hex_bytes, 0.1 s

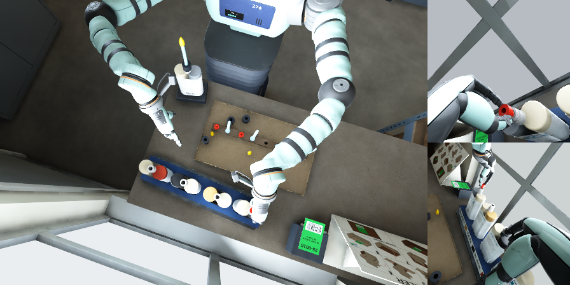R -118 750 202, 25 97 6, 22 0 -98, 61, tips 13 -11 103, 13 89 104, 5 37 63. L 121 803 -46, -1 100 -2, -3 2 100, 7, tips 13 -25 104, 13 -53 105, 5 -38 53. Base. Camera 1061, 0 98 21, 100 0 0

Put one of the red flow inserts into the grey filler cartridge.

8008008008008008003F58008008008008008008008008007FB7F5808800800800FFF800800800800800800800800800800800800
